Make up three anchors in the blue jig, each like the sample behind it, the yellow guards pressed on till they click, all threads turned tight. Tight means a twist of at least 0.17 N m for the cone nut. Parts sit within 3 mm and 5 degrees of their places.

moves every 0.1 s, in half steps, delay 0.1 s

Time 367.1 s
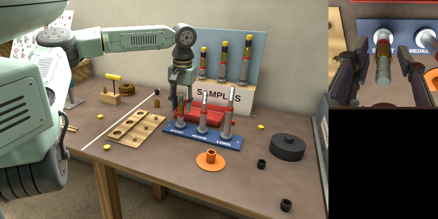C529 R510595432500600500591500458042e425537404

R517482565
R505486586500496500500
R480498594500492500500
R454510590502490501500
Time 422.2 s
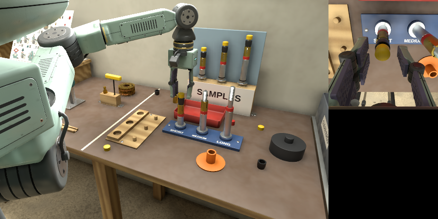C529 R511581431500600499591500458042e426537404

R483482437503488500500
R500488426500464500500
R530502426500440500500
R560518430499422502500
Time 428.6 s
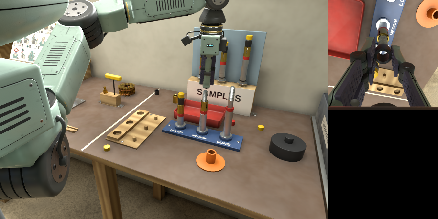C529 R530569422500600500483500402021e444522399

R499536502
R500536500
R500532500
R500520500
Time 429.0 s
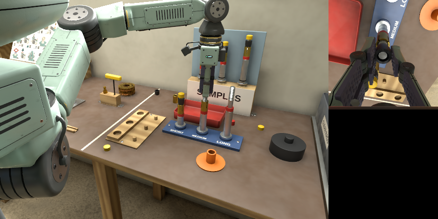C529 R530577422500600500483500402021e443525401

hold
hold
R500504500500508500500
R500504500500524500500
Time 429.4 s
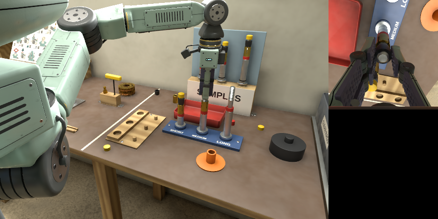C529 R530577422500600500481500402021e443525401

R500504500500562500500
R500504500500600500500
R500504500500620500500
R500504500500626500500
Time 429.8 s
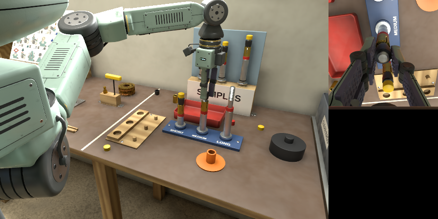C529 R530577422500600500429500429021e442529402

R502506501500626500500
R502506501500628500500e505534512
R502506501499630502500
R500506500500628500500
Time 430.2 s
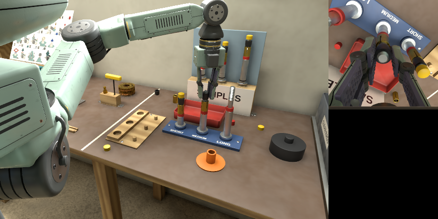C529 R530577422500600500400500510021e443535404

R501506498500626500500
R501508498500628500500
R502508501499626502500e500500500
R502508501497628500500e497500500
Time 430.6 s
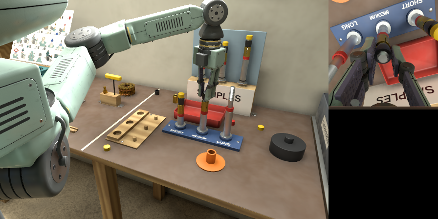C529 R530577422500600501445499583021e444537405

R500508500497626500500
R501508498500628500500e497500500
R501508498500628500500e498496499
R500508500499628502500
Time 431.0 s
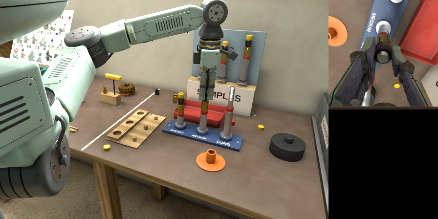C529 R530577422500600501528499596021e443536405

R502508501497628500500
R502508501499626502500e500498500
R501508498499628502500e498494499
R501508498500626500500
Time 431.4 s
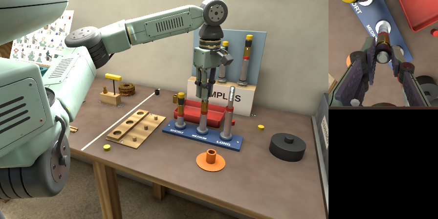C529 R530577422500600501592500539021e444536405

R500506500500628500500e496508502
R500506500499628502500e498496499
R500506500499628502500
R500506500499626502500
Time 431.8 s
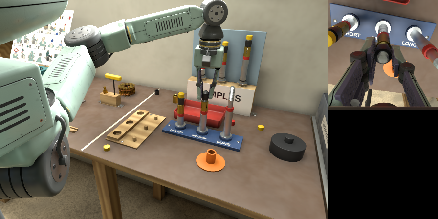C529 R530577422500600501588500453021e443537405

R500506500497626500500
R500506500497620500500
R501506498500578500500
R501506498500532500500
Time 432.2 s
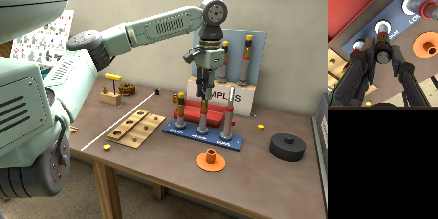C529 R530577422500600501532501405021e444540406

hold
hold
R500504500500492500510
R500500500500476500500
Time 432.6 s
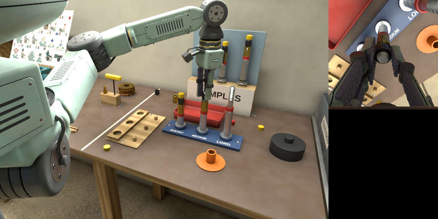C529 R530577422500600501532501405022e444540406

R500500500498440499500
R500498500498406499500
R500498500500388500500
R502498501500382500500
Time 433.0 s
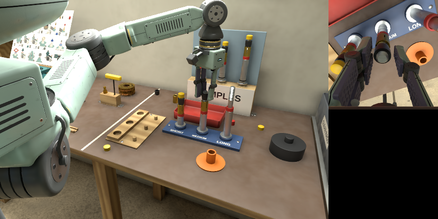C529 R530577422500600500578500437032e444538406

R500500500500382500500
R500500500500380500500
R501500498500384500500
R500500500501384498500
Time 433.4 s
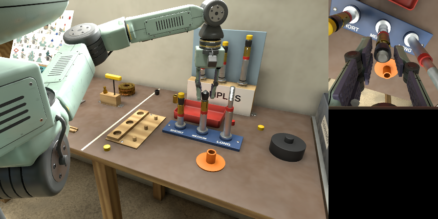C529 R530577422500600500599500515032e443534404

R499500502503382500500
R500500500500380500500e499470489
R500500500500380500500
R500500500500384500500
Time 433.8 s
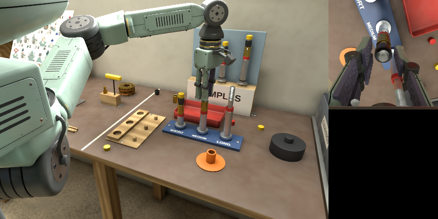C529 R530577422500600500555500583032e443528402

R500500500500382500500e497494497
R500498500501382498500e499500502
R500500500500380500500
R500500500500382500500e500502500
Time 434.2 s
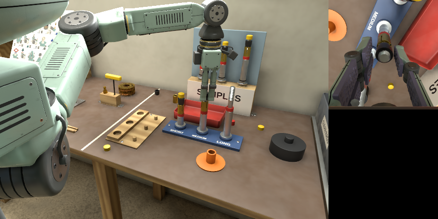C529 R530577422500600500476500597032e442526402

R500500500500382500500
R500502500500384500500e499506502
R500498500502382501500e499504502
R500500500500380500500
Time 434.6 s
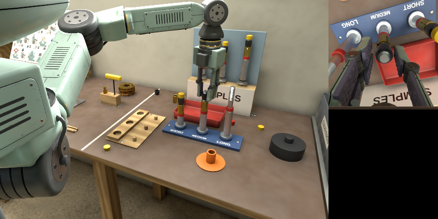C529 R530577422500600500411500546032e443527402

R500500500500384500500e499502502
R498500499502384501500
R500502500502380501500e501498498
R500500500503380500500e499504502
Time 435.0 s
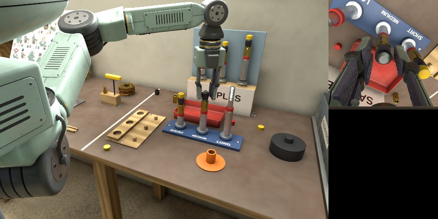C529 R530577422499600500406500467032e443526401

R500500500501380498500
R500500500500382500500
R500498500500382500500
R500500500501388498500e500500500
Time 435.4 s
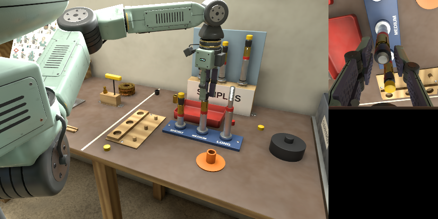C529 R530577422500600500461500408032e443524400

R499500502500428500500
R502502501498470499500
hold
R498500499500500500500
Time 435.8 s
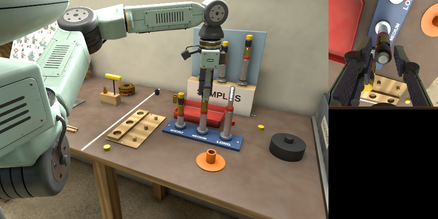C529 R530577422500600500493500400032e442525401

R498500499500502500468
R500500500500510500500
R500500500500524500500
R500500500500560500500
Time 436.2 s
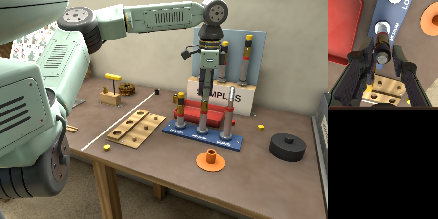C529 R530577422500600500485500401023e442526401

R500500500500594500500
R500500500500614500500e502532513
R500502500500618500500
R500502500500618500500
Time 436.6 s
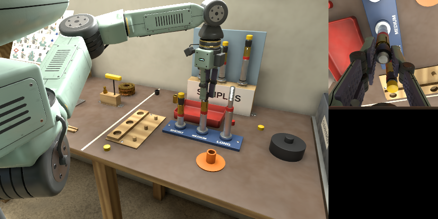C529 R530577422500600500423500436022e443531403

R500502500500618500500
R502504501500620500500
R503504500500620500500
R503504500500618500500
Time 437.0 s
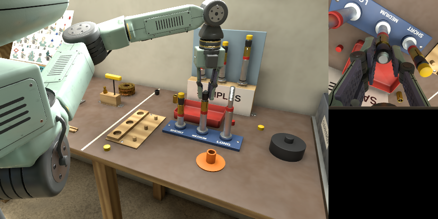C529 R530578422500600500401500513022e443535405

R501506498498620499500
R500506500498618499500e500504503
R500506500498618499500
R501508498499618502500
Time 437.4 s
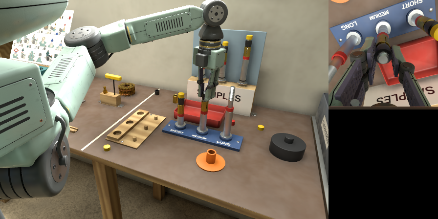C529 R530578422500600501443499582022e443537405

R503508500499618502500
R503508500497620500500e497494497
R500508500497620500500e494492498
R500508500498618499500e499502502
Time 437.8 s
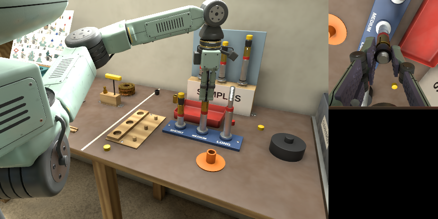C529 R530578422500600501523499597022e443537405

R501508498499618502500e500510503
R501508498499618502500e498498499
R501506498499618502500e498498499
R500506500499618502500
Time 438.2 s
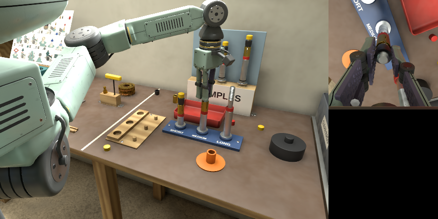C529 R530578422500600501588500548022e443537405

R500506500499618502500e500510503
R500506500499620502500e498496499
R500506500499618502500
R500506500499620502500
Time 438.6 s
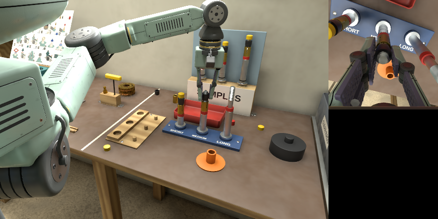C529 R530578422500600501595500468022e444537405

R500506500499620502500
R500506500500618500500
R501506498500610500500
R500506500500572500500
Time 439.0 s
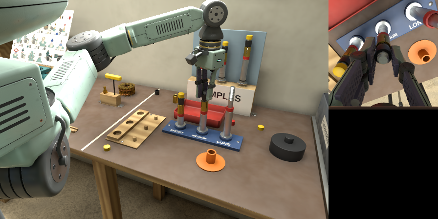C529 R530578422500600501542501409022e444541406

R500506500499530502500
hold
hold
R500502500500490500510
